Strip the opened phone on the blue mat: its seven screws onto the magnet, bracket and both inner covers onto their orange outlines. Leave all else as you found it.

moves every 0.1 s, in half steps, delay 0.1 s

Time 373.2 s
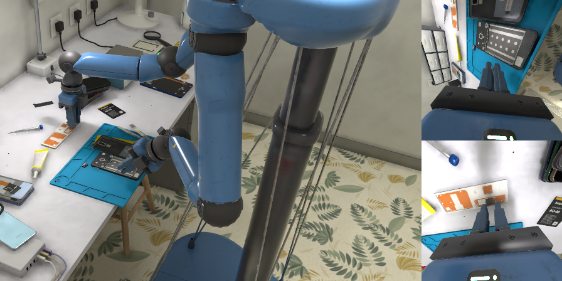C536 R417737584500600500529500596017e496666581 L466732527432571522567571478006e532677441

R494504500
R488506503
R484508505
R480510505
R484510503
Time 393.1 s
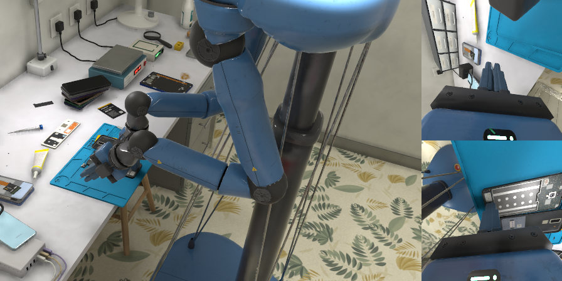C536 R475739539500600500404500529000e545687575 L445719500432571521567571479006e560676462

R500506500
R500504500
R494502502
R486500505
R482500505
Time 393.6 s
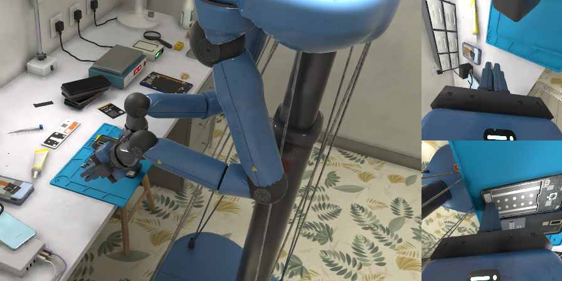C536 R474741539500600500404500529000e545687575 L445719500432571521567571479006e560676462

R480500505
R480500507
R484500507
R488500503
R490500503
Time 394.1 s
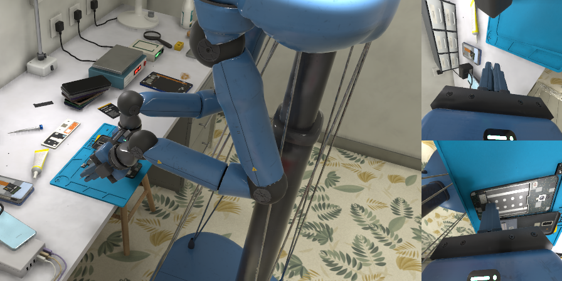C536 R469741540500600500404500529000e542687574 L445719500432571521567571479006e560676462

R494496502
R500494500
R502492500
R504494500
hold
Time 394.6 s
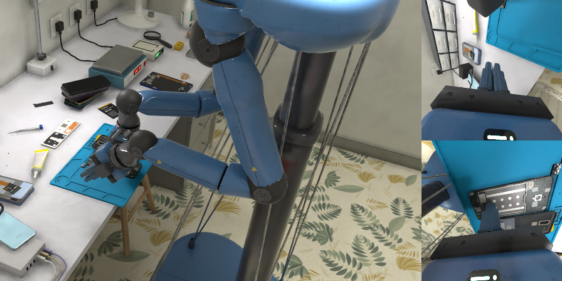C536 R468739541500600500404500529000e541686573 L445719500432571521567571479006e560676462

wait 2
R500498500
R502496498
R514498495500498500500
R526502492
R528504492
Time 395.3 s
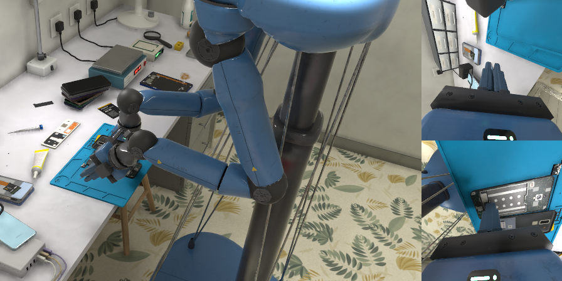C536 R470739540500600500404500529000e542687574 L445719500432571521567571479006e560676462

R522504495
R512504497
R504504498
R500506498
R498504500
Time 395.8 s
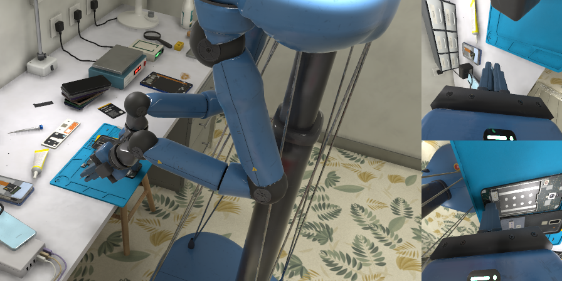C536 R474740539500600500404500528000e545687575 L445719500432571521567571479006e560676462

R494500502
R488500505
R482500505
R478500507
R476500507
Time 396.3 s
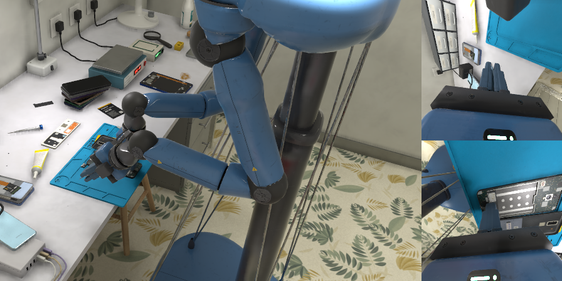C536 R472741539500600500404500528000e543687574 L445719500432571521567571479006e560676462

R476500507
R476500507
R478500507
R480500505
R484500505
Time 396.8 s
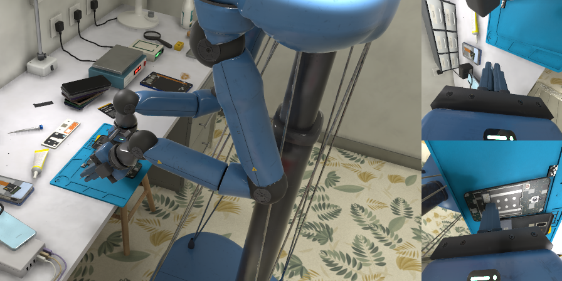C536 R465741541500600500404500528000e539686573 L445719500432571521567571479006e560676462

R488500503
R492500502
R496498500
R498494500500500500526
R506490498
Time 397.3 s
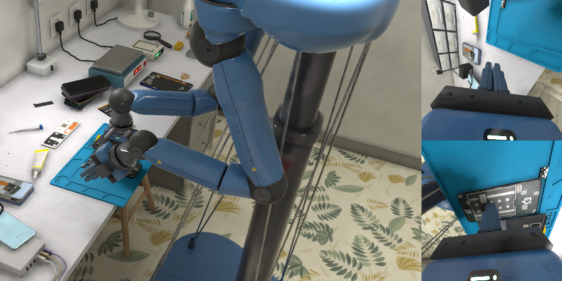C536 R463740542500600500404500528000e536686572 L445719500432571521567571479006e560676462

R514492497
R516494495
R514496495
hold
hold
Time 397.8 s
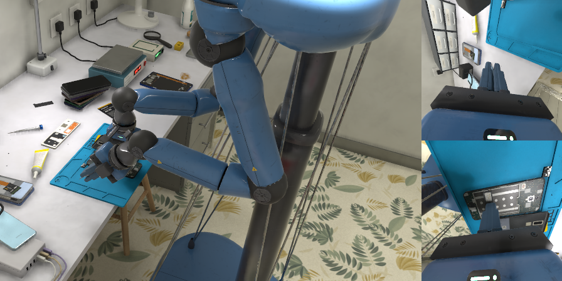C536 R465739541500600500404500528000e538686573 L445719500432571521567571479006e560676462

R500500500
hold
hold
hold
hold
hold
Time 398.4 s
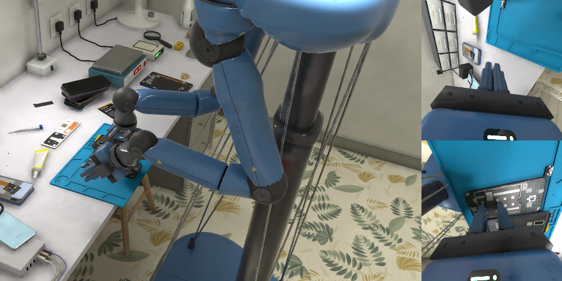C536 R466739541500600500404500528026e539686573 L445719500432571521567571479006e560676462

R500502498500502500500
R502504496500504500500
R502506496
R500508498
R500508500
R500506500
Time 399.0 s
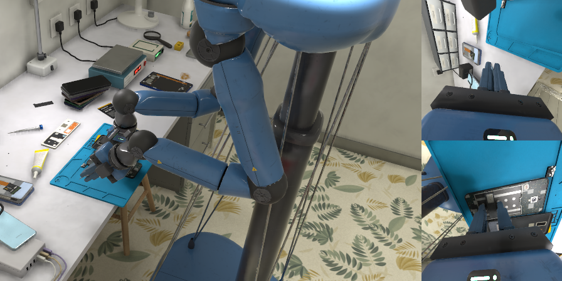C536 R466740541500600500405500530026e539686573 L445719500432571521567571479006e560676462

R500504500
R500502500
hold
R500500500500500500488
hold
hold
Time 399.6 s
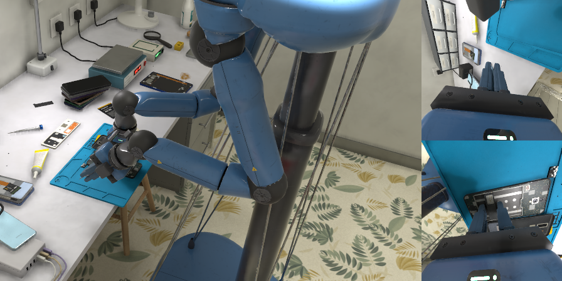C536 R466741541500600500405500530026e539686573 L445719500432571521567571479006e560676462

hold
hold
hold
R502496500500500500495
R502494500
R500492500
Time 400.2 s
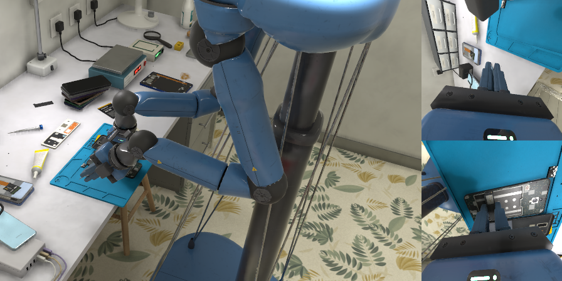C536 R466741541500600500405500530018e539686573 L445719500432571521567571479006e560676462

R500490500
R500488500
R500488500
R500492500
R500496500
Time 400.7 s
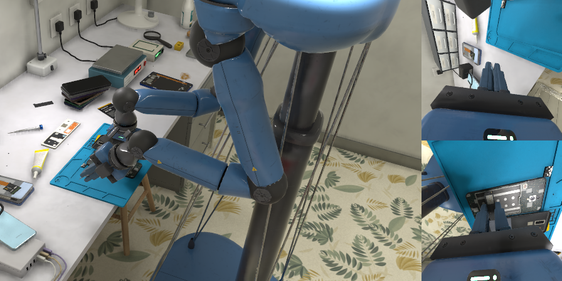C536 R466738541500600500405500530018e539686573 L445719500432571521567571479006e560676462

hold
hold
hold
R487498515
R472496530
R459494544
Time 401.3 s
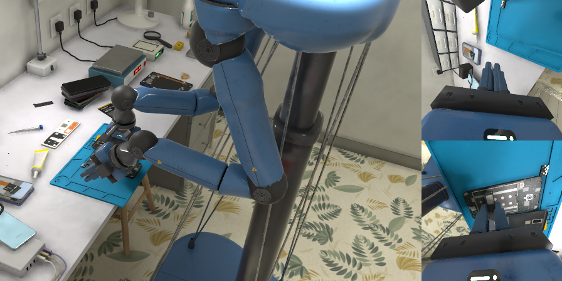C536 R464738543500600500405500530018e538686573 L445719500432571521567571479006e560676462

R447492555500500502500
R441494562
R437496562
R437496562
R437496562
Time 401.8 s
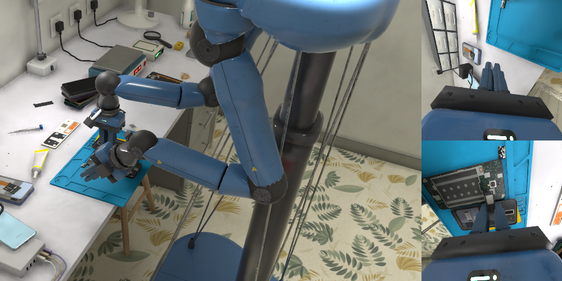C536 R449736558500600500405500530018e528684573 L445719500432571521567571479006e560676462

R440498564
R440498564
R440498564
R439500562
R443502557
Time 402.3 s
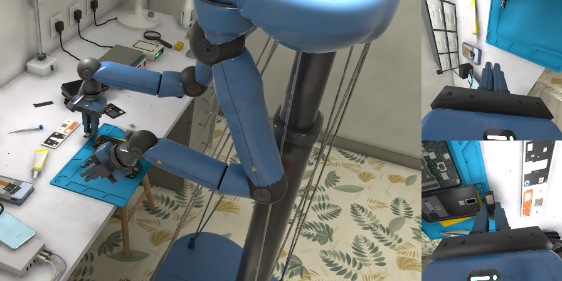C536 R430736578500600500405500530018e510677578 L445719500432571521567571479006e560676462

R447502555
R455502547
R464502536
R475502525
R485502517
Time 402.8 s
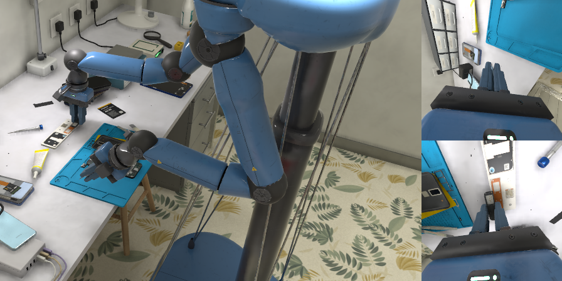C536 R419737589500600500405500530018e499670582 L445719500432571521567571479006e560676462

R492500508
hold
hold
R496502492
R493506486
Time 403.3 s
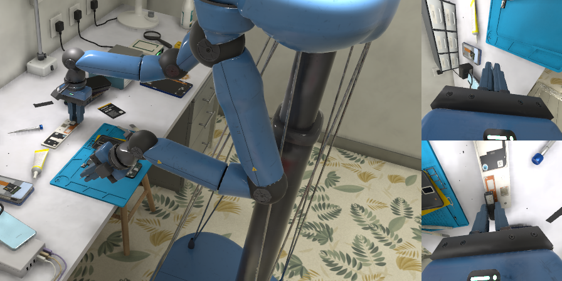C536 R418737590500600500405500530018e497669583 L445719500432571521567571479006e560676462

R489508483
R487510481
R489510485
R493510488
R498508494
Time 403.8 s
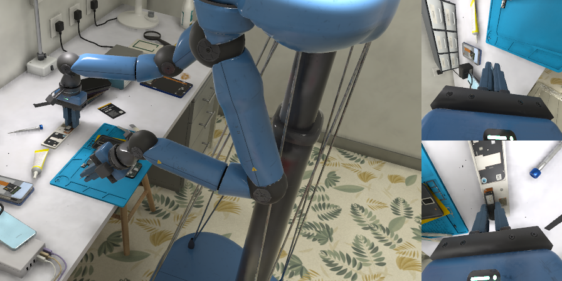C536 R415740586500600500405500530018e493666582 L445719500432571521567571479006e560676462

R500506498500498500500
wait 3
R500500500500500500510
R500500500500500500506
hold
hold
